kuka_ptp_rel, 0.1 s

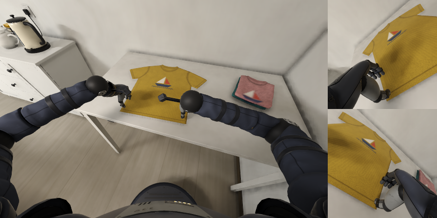R joints 56 32 -69 119 27 -102 83, 497 -98 47, 0 0 -100, 97 -23 0, 44, tips 15 17 124, 21 77 126, 4 77 125, -12 77 122, -28 79 109. L joints 59 52 -66 108 47 -66 43, 565 202 47, 0 0 -100, -97 23 0, 44, tips 15 -17 124, 21 -77 126, 4 -76 125, -12 -78 122, -27 -80 109. Torso joints 613. Base. Head 0 52. Camera 126 0 537, 62 0 -78, 0 -100 0

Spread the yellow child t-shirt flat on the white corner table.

R: PTP_REL {A1 -0.16, A2 -0.17, A3 -0.18, A4 -0.17, A5 -0.27, A6 0.11, A7 0.10}
R: GRIP(44.5)
L: PTP_REL {A1 -0.22, A2 0.00, A3 -0.06, A4 -0.07, A5 -0.20, A6 0.22, A7 0.04}
L: GRIP(44.5)
